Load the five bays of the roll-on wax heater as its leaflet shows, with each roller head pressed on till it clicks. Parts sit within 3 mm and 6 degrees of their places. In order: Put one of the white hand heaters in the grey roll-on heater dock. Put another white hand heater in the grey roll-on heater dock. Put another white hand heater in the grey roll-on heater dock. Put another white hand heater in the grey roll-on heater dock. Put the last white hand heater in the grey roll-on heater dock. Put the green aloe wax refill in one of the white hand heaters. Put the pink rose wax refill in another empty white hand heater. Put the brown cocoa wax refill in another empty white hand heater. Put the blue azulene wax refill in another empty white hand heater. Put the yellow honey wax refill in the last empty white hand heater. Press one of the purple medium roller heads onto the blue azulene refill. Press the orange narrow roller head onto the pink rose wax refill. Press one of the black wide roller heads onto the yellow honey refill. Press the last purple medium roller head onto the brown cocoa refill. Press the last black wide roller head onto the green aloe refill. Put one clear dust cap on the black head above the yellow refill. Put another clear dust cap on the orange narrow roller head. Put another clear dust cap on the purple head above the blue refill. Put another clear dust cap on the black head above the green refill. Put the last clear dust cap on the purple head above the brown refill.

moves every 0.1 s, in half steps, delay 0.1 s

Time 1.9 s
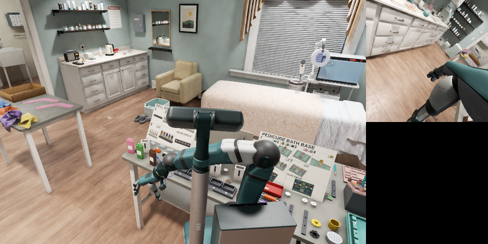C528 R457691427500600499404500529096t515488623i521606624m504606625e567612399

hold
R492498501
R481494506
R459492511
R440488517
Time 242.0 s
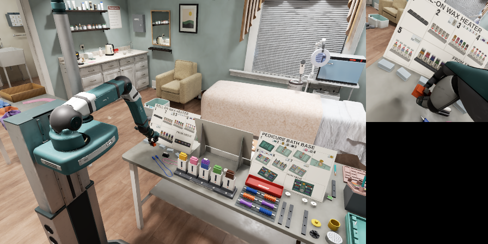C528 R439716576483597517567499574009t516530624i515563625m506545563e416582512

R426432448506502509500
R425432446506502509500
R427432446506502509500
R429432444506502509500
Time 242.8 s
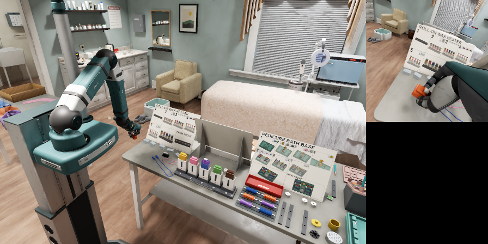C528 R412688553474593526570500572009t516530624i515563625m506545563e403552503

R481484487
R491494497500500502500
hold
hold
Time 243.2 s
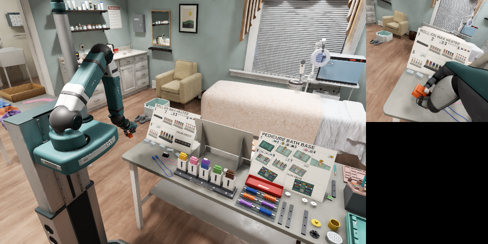C528 R409685551473592526570500572009t516530624i515563625m506545563e402550502

hold
hold
B501500500
Rt501523492 B507500501
B515500503
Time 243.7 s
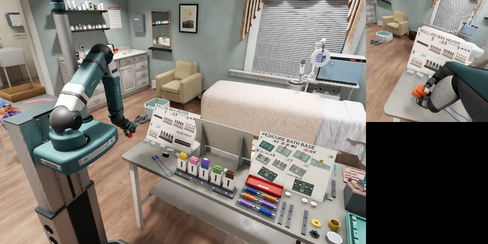C528 R409685551473593526570500572009t516530624i515563625m506545563e403550502

R504500497 B524500506
B531500507
B539500509
B546500510
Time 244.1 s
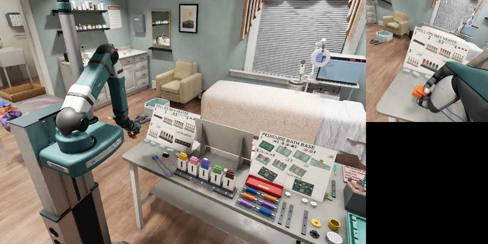C528 R419685546472593526568500573009t515530624i515563625m506545563e413550497

B553501512
B559501513
B564501513
B567501513
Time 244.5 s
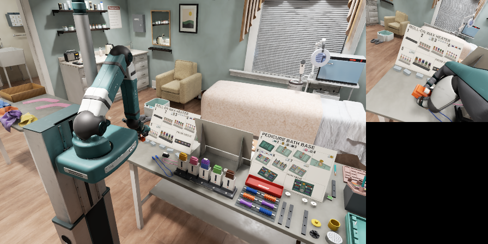C528 R437685538471592525566500575009t515530624i515563625m506545563e433550489

B570501515
B573501515
B575501516
B575501516
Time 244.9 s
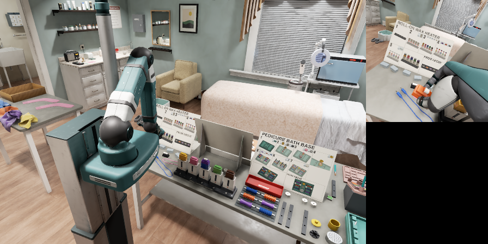C528 R460685529470592523562500578009t515530624i515563625m506545563e458550480

B574501516
B573501515
B570501515
B567501514
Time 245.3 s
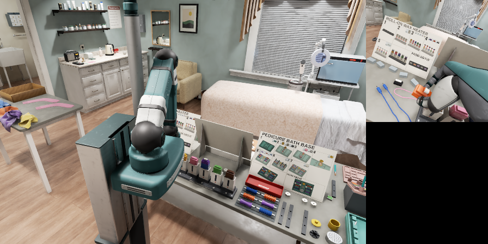C528 R484685521469592522559500581009t515530624i515563625m506545563e484550472

B563501513
B558501512
B552501510
B546501509
